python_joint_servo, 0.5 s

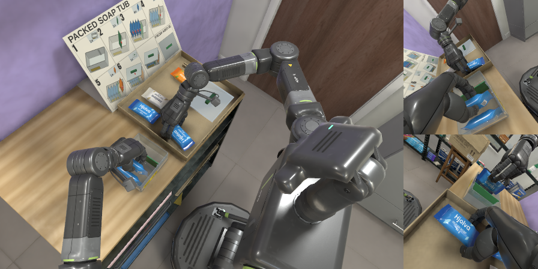R joints 75 65 -80 110 104 -54 -42, 421 -208 860, 1 3 -100, 23 97 3, 53, tips 15 16 125, 23 85 125, 6 84 125, -10 41 66, -22 39 59. L joints 85 28 -77 90 108 -70 -40, 451 -1 935, -6 -2 -100, 15 99 -3, 17, tips 15 -30 125, 24 -61 126, 7 -62 125, -10 -42 56, -22 -42 51. Torso joints 251. Base. Camera 232 237 1733, 9 -47 -88, -90 -42 13
right.servo_j([1.305, 1.140, -1.395, 1.913, 1.824, -0.942, -0.730])
right.gripper.move(0.053)
right.move_thumb(0.015, 0.016, 0.125)
right.move_index(0.023, 0.085, 0.125)
right.move_middle(0.006, 0.084, 0.125)
right.move_ring(-0.010, 0.041, 0.066)
right.move_little(-0.022, 0.039, 0.059)
left.servo_j([1.481, 0.481, -1.341, 1.568, 1.887, -1.216, -0.692])
left.gripper.move(0.017)
left.move_thumb(0.015, -0.030, 0.125)
left.move_index(0.024, -0.061, 0.126)
left.move_middle(0.007, -0.062, 0.125)
left.move_ring(-0.010, -0.042, 0.056)
left.move_little(-0.022, -0.042, 0.051)
torso.move(0.251)
base.move(0.000, 0.000, 0.000)

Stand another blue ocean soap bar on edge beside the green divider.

right.servo_j([1.302, 1.139, -1.396, 1.911, 1.825, -0.938, -0.733])
right.gripper.move(0.046)
right.move_thumb(0.015, 0.024, 0.124)
right.move_index(0.023, 0.083, 0.125)
right.move_middle(0.006, 0.080, 0.125)
right.move_ring(-0.010, 0.041, 0.065)
right.move_little(-0.021, 0.039, 0.058)
left.servo_j([1.481, 0.483, -1.339, 1.565, 1.888, -1.219, -0.697])
left.gripper.move(0.002)
left.move_thumb(0.017, -0.049, 0.118)
left.move_index(0.022, -0.051, 0.123)
left.move_middle(0.006, -0.053, 0.122)
left.move_ring(-0.011, -0.042, 0.056)
